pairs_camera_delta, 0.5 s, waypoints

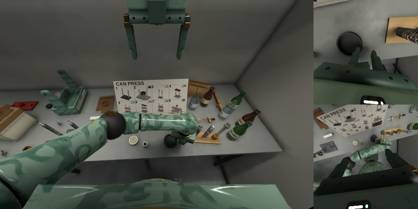R 0 -138 292, 0 62 78, 100 0 0, 110. L 131 206 603, 2 62 79, 95 24 -21, 33. Base. Head 0 52. Camera 1429, 0 -62 -78

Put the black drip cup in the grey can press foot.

R: position x=+0 y=+0 z=+0 rotation rx=+0.2 ry=+0.0 rz=+0.0 | L: position x=-12 y=+3 z=-25 rotation rx=+0.2 ry=+23.4 rz=+29.2 grip=-8
